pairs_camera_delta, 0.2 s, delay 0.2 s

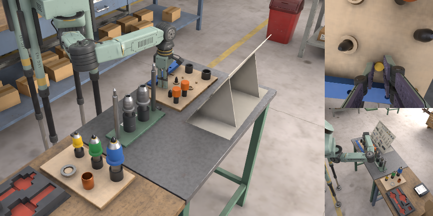R 8 -113 1523, -2 81 59, -39 53 -75, 16. Base. Camera 1633, 2 -81 -59

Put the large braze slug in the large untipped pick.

position x=-5 y=-25 z=-42 rotation rx=+0.0 ry=+1.0 rz=+0.7 grip=-16
